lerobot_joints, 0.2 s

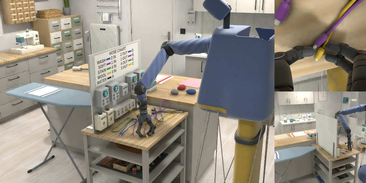R joints 82 18 -123 98 -55 -4 -76, 616 -19 5, -14 4 -99, -43 -90 2, 26, tips 0 -25 159, 15 24 160, -15 23 160. Torso joints 893. Base. Camera -516 1993 1134, 49 -81 -32, -86 -51 -2
{"j1.pos": 82.3, "j2.pos": 18.1, "j3.pos": -123.2, "j4.pos": 97.8, "j5.pos": -54.7, "j6.pos": -4.0, "j7.pos": -76.3, "grip.pos": 17, "thumb_x.pos": 0.0, "thumb_y.pos": -24.9, "thumb_z.pos": 158.7, "index_x.pos": 15.2, "index_y.pos": 24.1, "index_z.pos": 159.9, "middle_x.pos": -15.2, "middle_y.pos": 23.1, "middle_z.pos": 159.9, "t1.pos": 892.5, "forward.pos": 0.0, "left.pos": 0.0, "turn_left.pos": 0.0}

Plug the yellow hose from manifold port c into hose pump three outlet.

{"j1.pos": 81.8, "j2.pos": 18.5, "j3.pos": -122.6, "j4.pos": 97.8, "j5.pos": -54.8, "j6.pos": -4.4, "j7.pos": -73.8, "grip.pos": 17, "thumb_x.pos": 0.0, "thumb_y.pos": -24.9, "thumb_z.pos": 158.7, "index_x.pos": 15.2, "index_y.pos": 25.1, "index_z.pos": 160.9, "middle_x.pos": -15.2, "middle_y.pos": 23.2, "middle_z.pos": 159.8, "t1.pos": 892.4, "forward.pos": 0.0, "left.pos": 0.0, "turn_left.pos": 0.0}
